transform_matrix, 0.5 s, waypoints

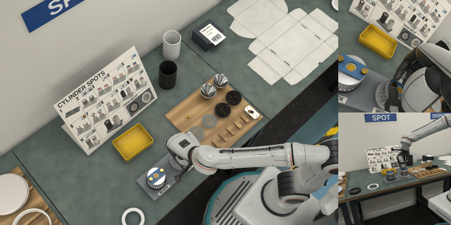R 490 218 89, -2 -1 -100, 97 -25 -1, 7, tips 24 46 155, 25 88 157, 9 61 105, -14 57 94, -30 55 85. Base. Camera 214 678 1566, 26 -36 -89, -76 -65 4
matrix: 0.247 0.969 -0.016 0.490 0.969 -0.247 -0.009 0.218 -0.013 -0.013 -1.000 0.089; gripper: 0.007; thumb: 0.024 0.046 0.155; index: 0.025 0.088 0.157; middle: 0.009 0.061 0.105; ring: -0.014 0.057 0.094; little: -0.030 0.055 0.085
base: 0.000 0.000 0.000

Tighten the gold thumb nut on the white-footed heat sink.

matrix: -0.289 0.957 -0.006 0.491 0.957 0.289 0.003 0.217 0.005 -0.005 -1.000 0.090; gripper: 0.008; thumb: 0.024 0.047 0.155; index: 0.025 0.087 0.157
base: 0.000 -0.001 0.000
